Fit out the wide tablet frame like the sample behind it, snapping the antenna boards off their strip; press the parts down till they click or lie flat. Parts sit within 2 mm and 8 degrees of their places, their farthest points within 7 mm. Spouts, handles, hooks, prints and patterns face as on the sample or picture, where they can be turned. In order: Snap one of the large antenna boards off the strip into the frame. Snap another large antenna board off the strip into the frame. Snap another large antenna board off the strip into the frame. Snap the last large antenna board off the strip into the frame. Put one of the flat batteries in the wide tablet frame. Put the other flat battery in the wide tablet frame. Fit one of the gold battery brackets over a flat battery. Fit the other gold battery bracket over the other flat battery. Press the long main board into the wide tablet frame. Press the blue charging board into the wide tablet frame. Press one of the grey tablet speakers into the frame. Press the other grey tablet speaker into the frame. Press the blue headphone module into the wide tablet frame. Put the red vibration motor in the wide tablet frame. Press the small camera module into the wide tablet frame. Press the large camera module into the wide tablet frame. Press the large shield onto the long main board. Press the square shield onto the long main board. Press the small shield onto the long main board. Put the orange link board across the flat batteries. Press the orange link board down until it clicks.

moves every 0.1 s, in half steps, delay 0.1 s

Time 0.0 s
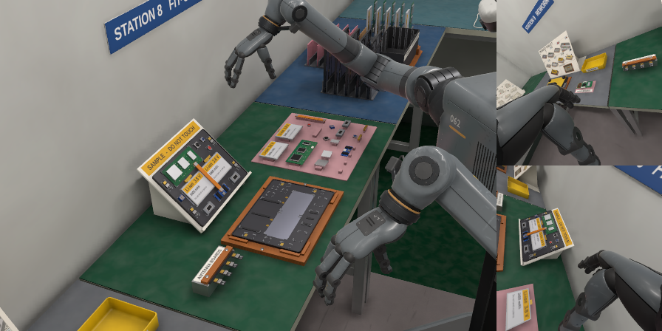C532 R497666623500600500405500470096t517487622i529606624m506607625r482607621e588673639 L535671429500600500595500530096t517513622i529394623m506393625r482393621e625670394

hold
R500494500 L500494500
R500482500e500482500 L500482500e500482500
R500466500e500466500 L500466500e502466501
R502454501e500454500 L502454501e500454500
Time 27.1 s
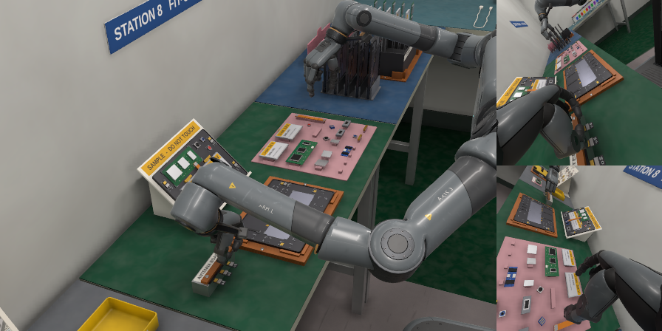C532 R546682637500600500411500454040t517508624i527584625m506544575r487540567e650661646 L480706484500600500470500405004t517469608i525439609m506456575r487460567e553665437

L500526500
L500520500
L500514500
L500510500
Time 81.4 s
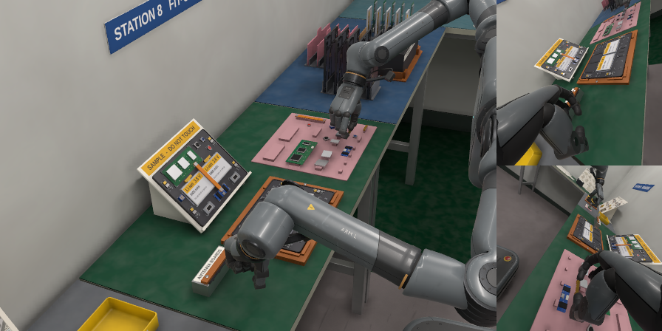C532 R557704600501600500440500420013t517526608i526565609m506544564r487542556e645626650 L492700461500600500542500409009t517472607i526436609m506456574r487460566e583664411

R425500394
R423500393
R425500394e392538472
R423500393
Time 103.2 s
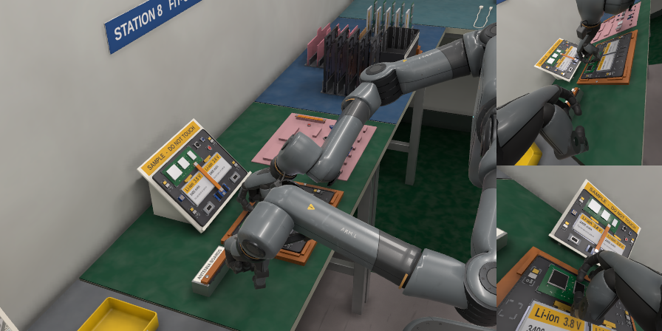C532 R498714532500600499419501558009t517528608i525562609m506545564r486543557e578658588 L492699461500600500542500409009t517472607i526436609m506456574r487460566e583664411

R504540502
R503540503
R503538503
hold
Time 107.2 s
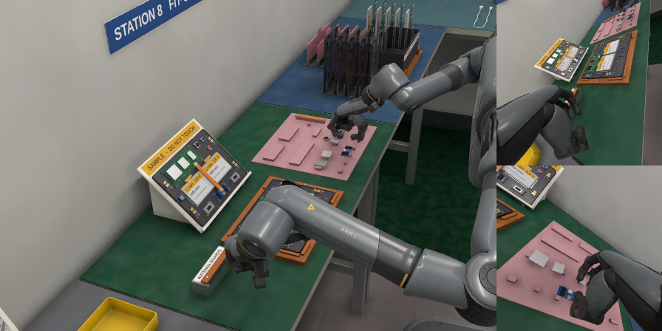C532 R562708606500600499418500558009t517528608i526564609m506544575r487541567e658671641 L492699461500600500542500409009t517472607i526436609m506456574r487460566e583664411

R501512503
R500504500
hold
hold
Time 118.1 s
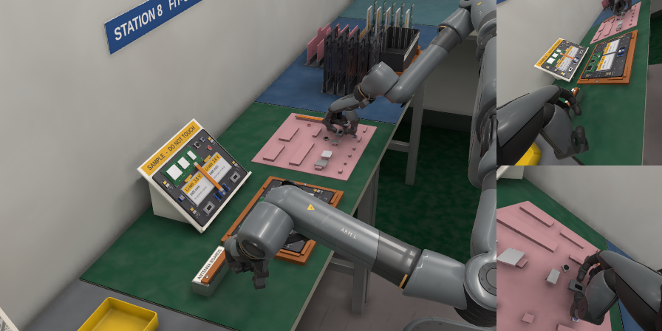C532 R561716629500600500419500558009t517529608i525564609m506544575r487540566e657631650 L492700461500600500542500409009t517472607i526436609m506456574r487460566e583664411

Ri499494500
Rt500498499i500499499
Rt501500498i500497498m500500499
Rt501503498i500496497m500500497r500500498
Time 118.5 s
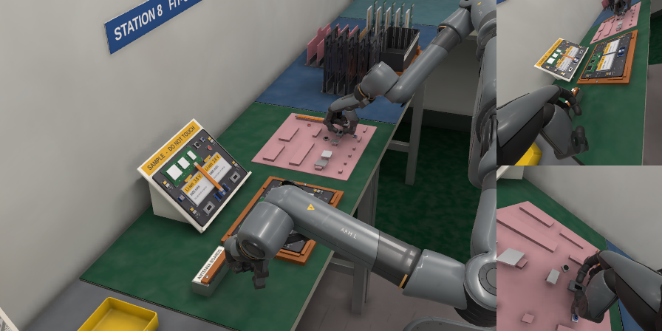C532 R561716629500600500419500558004t517531608i525559609m506544575r487540566e657631650 L492700461500600500542500409009t517472607i526436609m506456574r487460566e583664411

Rt501504498r500500497
Rt501506498i500495498m500500497
Rt501507498i500494498m500500497r500500497
Rm500500497r500500497
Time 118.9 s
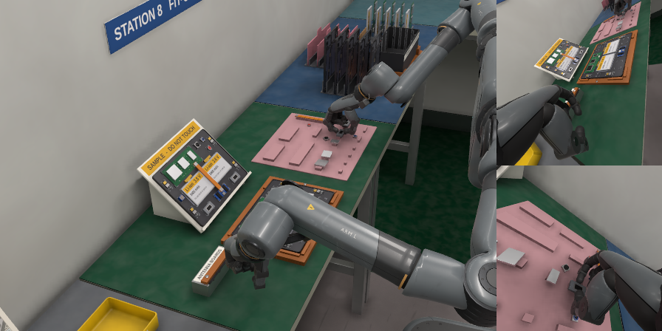C532 R561716629500600500419500558004t517531607i525559609m506544572r487540563e657631650 L492700461500600500542500409009t517472607i526436609m506456574r487460566e583664411

R500496500m500500497
R500482500m500500497r500500497
R498464495t501507497m500500497
R490450469
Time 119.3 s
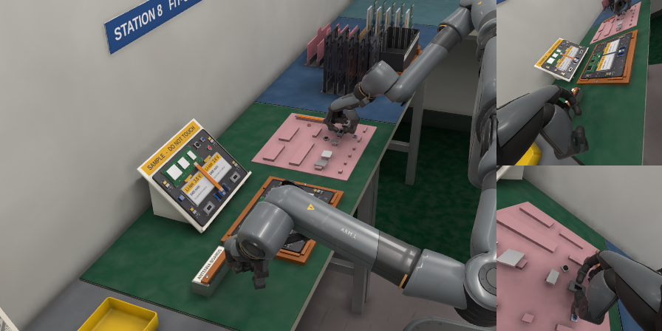C532 R561714629500600500419500559004t517531608i525559610m506544568r487540561e658630649 L492700461500600500542500409009t517472607i526436609m506456574r487460566e583664411

R479446438m500500497r500501498
R468464409
R461484391e416568506
R460498384m500501498r500501499e395580495
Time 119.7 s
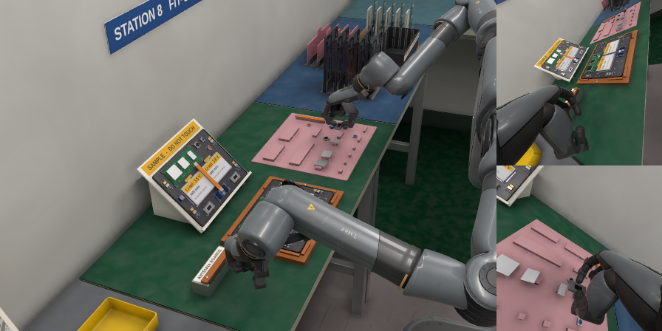C532 R557704616500600500419500558004t517531608i525559610m506544565r487541558e652633650 L492699461500600500542500409009t517472607i526436609m506456574r487460566e583664411

R460500384e387574483
R460500384e383568467
R461500382e384562455
R461500382e385552440
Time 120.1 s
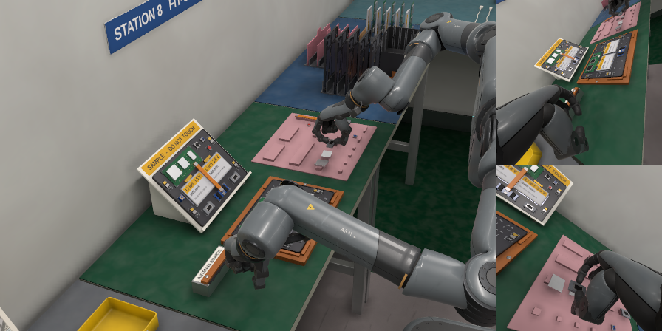C532 R548704591500600500419500558005t517531608i525559610m506545563r487542557e627649646 L492700461500600500542500409009t517472607i526436609m506456574r487460566e583664411

R461500382e391542430
R462500380e396534419
R462500380499498502500e408526413
R461500382e417518406
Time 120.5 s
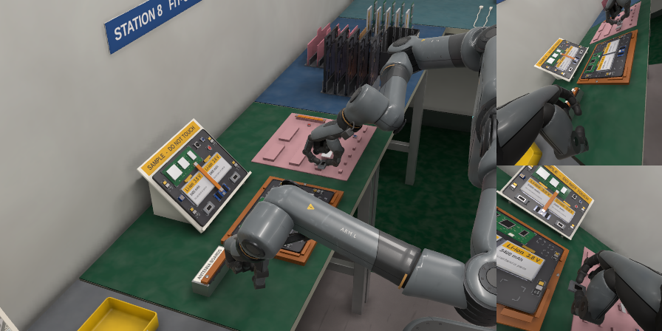C532 R539704565501600500419500559005t517531608i525559610m506545563r487542557e603659631 L492700461500600500542500409009t517472607i526436609m506456574r487460566e583664411

R460500384e427512399
R462500384e435504396
R462500384e445498392
R463502383e447472393
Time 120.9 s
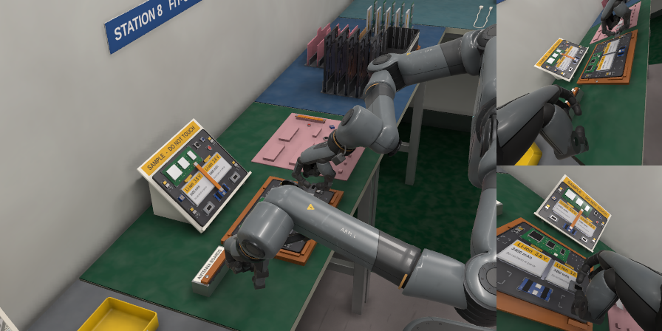C532 R531704539500600501419500558005t517531608i525559610m506545563r487542557e586662609 L492700461500600500542500409009t517472607i526436609m506456574r487460566e583664411

R463504387e449440398
R468516405e461438410
R475526428e480464427
R485532460497500501500e494492456
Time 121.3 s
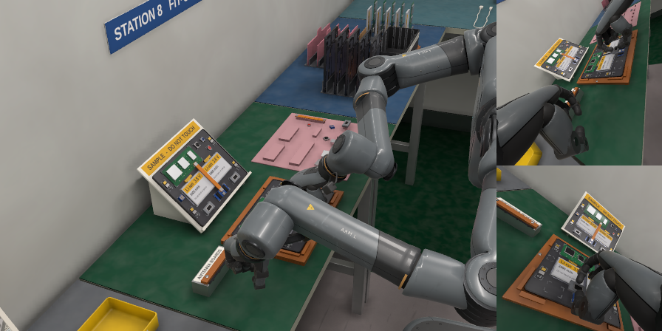C532 R523706515500600501419500558005t517531608i525559610m506545563r487542557e575652586 L492700461500600500542500409009t517472607i526436609m506456574r487460566e583664411

R494532489
R499518502
R501506503
hold
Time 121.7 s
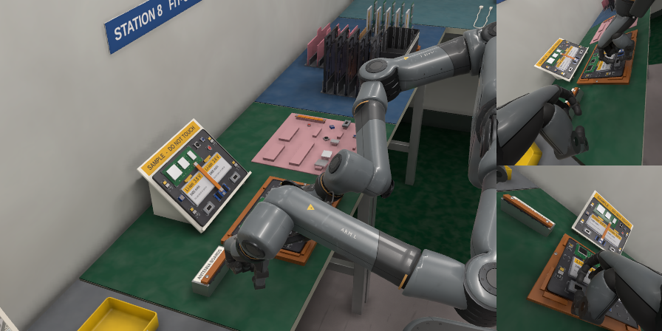C532 R521712510500600501419500558005t517531608i525559610m506545563r487542557e575652580 L492700461500600500542500409009t517472607i526436609m506456574r487460566e583664411

hold
R498504499t501508497i499492496m500500501r500501500
R498508499t502512495i499489493
R500510500t502513494i499488492
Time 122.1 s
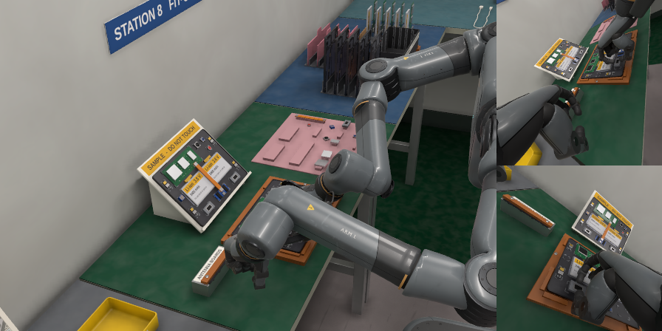C532 R521712510500600500419500558005t517531608i525559610m506545563r486542557e575652580 L492700461500600500542500409009t517472607i526436609m506456574r487460566e583664411

R499508502t502514494i499487493
R499506502r500500499
R500506500t503514494
R502512501
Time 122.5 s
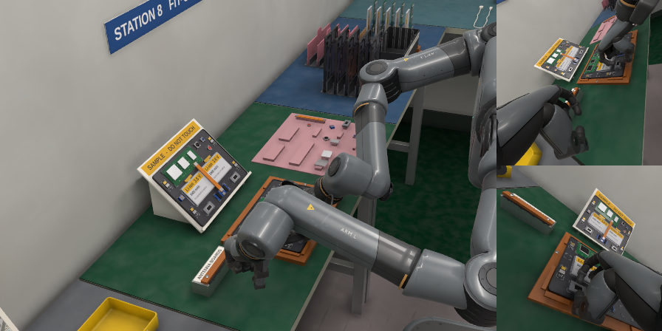C532 R521714510500600500419500558004t516531608i525559610m506545564r486543557e575653580 L492700461500600500542500409009t517472607i526436609m506456574r487460566e583664411

R502520501
R504528502
R504534502
R504534502
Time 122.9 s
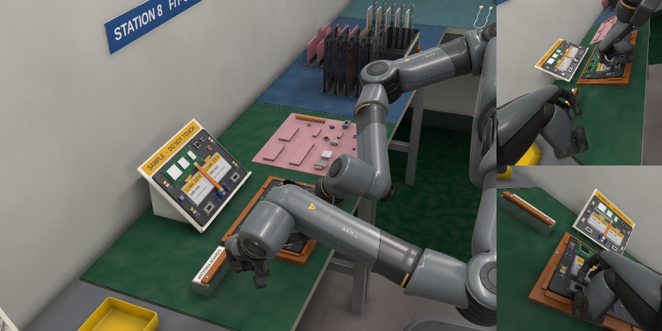C532 R521714510499600500419499558005t516531607i525559609m506545564r486543556e575654579 L492699461500600500542500409009t517472607i526436609m506456574r487460566e583664411

hold
hold
R502520501t503512496i499488495m500500499
R500510500t502508498i499491497
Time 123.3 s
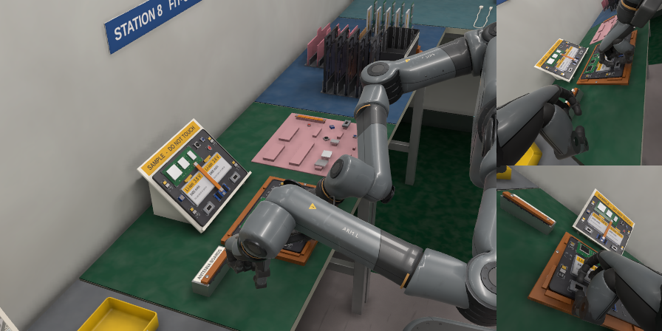C532 R521715510498600500419499558005t516531607i525559608m506545564r486543556e575654580 L492699461500600500542500409009t517472607i526436609m506456574r487460566e583664411

R500504500t501503499i500497499m500500499
R500500500t500499500i500501500m500500501
R500498500m500500501
Rt500497500i500503500
Rt500498500i500504500m500500502r500499502
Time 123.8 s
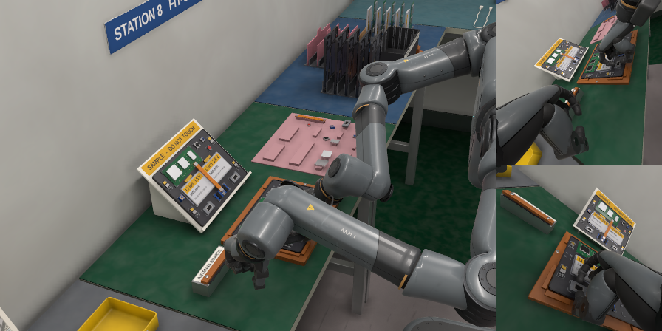C532 R521714510500600500419500558005t516531607i525559609m506545564r486543556e575654580 L492700461500600500542500409009t517472607i526436609m506456574r487460566e583664411

R500496500t501499500m500499505r500499505
R500482500m500498507r500497506e497486503
R502466505i500501500m500499508r500498507
R513456534r500499505
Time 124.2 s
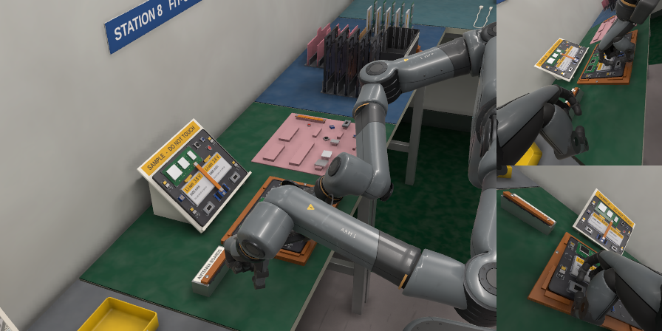C532 R521713510500600500419500558008t516529607i525563609m506544568r487541560e575653580 L492700461500600500542500409009t517472607i526436609m506456574r487460566e583664411

R523456565m500500504r500500504e500468572
R533470593m500500502e509458598
R539486609e522470608
R541498615r500500501e537484613
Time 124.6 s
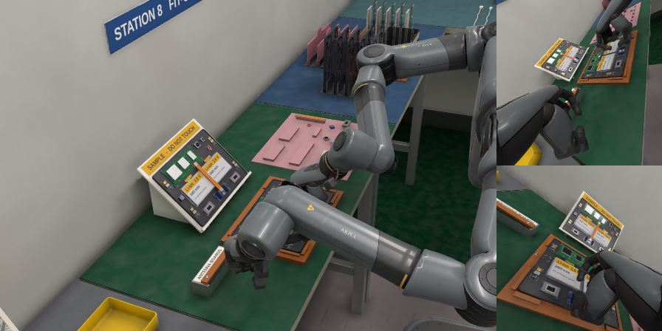C532 R526704525499600500418500558008t517529607i525564609m506543575r487540566e577645600 L492700461500600500542500409009t517472607i526436609m506456574r487460566e583664411

R542500617e550492610
R542500617e560488606
R542502617e568484598
R541502615e577482592
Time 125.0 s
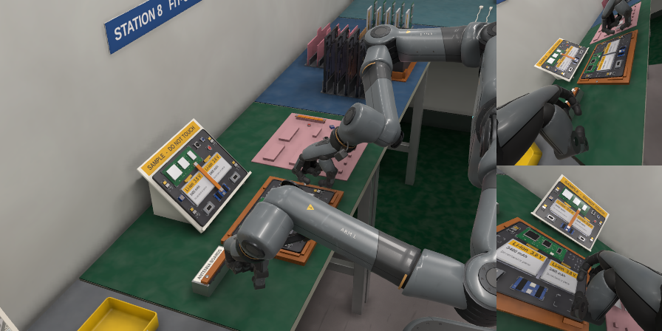C532 R534703548499600500418500558008t517529607i525564609m506543575r487540567e586643619 L492700461500600500542500409009t517472607i526436609m506456574r487460566e583664411

R543502615e593488590
R543500615
R543500615
R541500615
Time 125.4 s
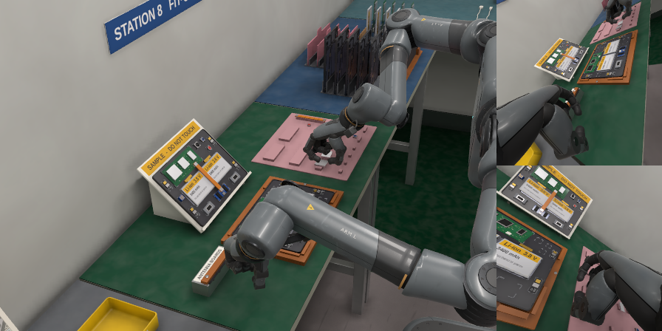C532 R543704573500600500418500558008t517529607i525564609m506543575r487540567e606640639 L492700461500600500542500409009t517472607i526436609m506456574r487460566e583664411

R539500614
R541500615e621454532
R541500615
R541500615e617464504
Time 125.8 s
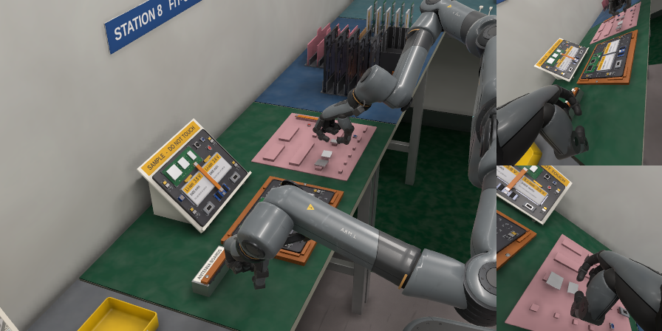C532 R552704598500600500418500558008t517529607i525564609m506543575r487540567e632632649 L492700461500600500542500409009t517472607i526436609m506456574r487460566e583664411

R541500615e610462494
R541500615
R540500612
R537504600
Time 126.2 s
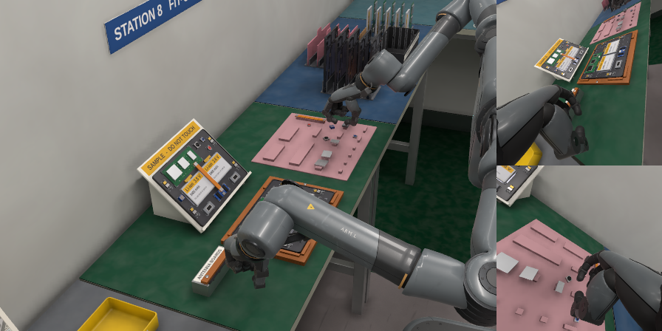C532 R561704624500600500418500558008t517529607i525564609m506543575r487540567e657622648 L492699461500600500542500409009t517472607i526436609m506456574r487460566e583664411

R529508583
R518518552
R511524529
R503516512
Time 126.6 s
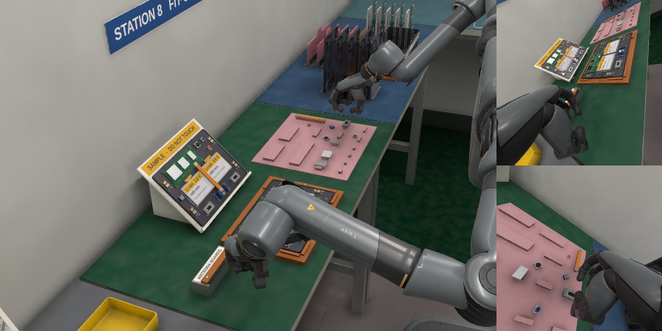C532 R567707642500600500419500558008t517529607i525564609m506543575r487540567e666616645 L492700461500600500542500409009t517472607i526436609m506456574r487460566e583664411

R501506503
hold
hold
R498510499
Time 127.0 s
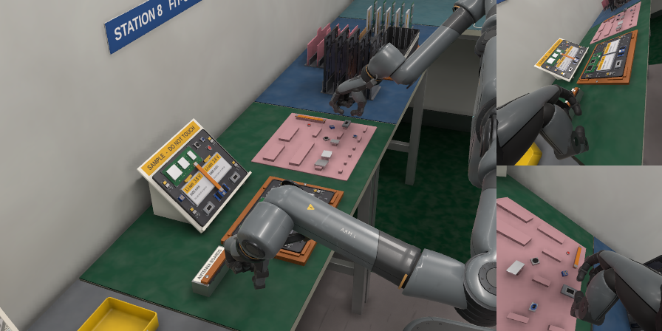C532 R567708643500600500419500558008t517529607i525564609m506543575r487540567e666616645 L492700461500600500542500409009t517472607i526436609m506456574r487460566e583664411

R498522499
R500526500
R501524498
R500520500
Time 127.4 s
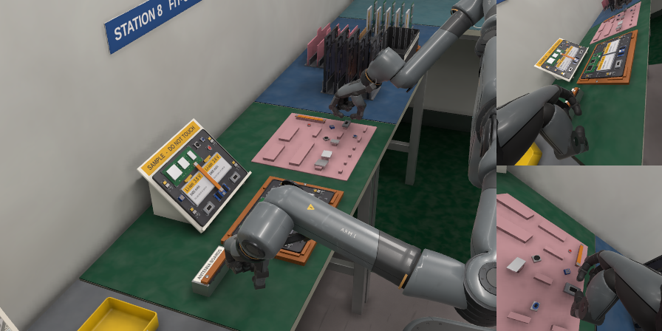C532 R567712643500600500419500558008t517529607i525564609m506543575r487540567e665618646 L492700461500600500542500409009t517472607i526436609m506456574r487460566e583664411

R500516500
R500510500
R500506500
hold
